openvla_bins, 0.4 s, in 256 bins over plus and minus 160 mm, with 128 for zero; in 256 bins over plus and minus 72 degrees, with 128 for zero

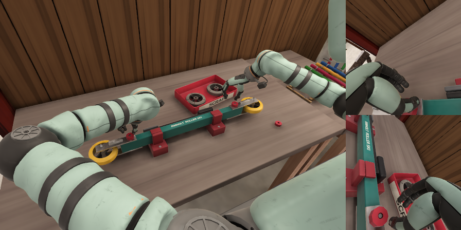R 247 -76 855, 0 74 67, -92 -27 30, 28, tips 12 20 104, 18 60 106, 3 60 105. L -157 58 719, -1 74 67, 86 35 -38, 24, tips 19 -24 104, 17 -60 105, 3 -60 105. Base. Camera 636, 1 -74 -67

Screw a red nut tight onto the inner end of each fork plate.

136 137 119 129 73 78 93 128 128 128 128 128 128 128 128 128 133 126 117 128 124 125 100 125 130 128 128 128 128 128 128 128 128 128 128
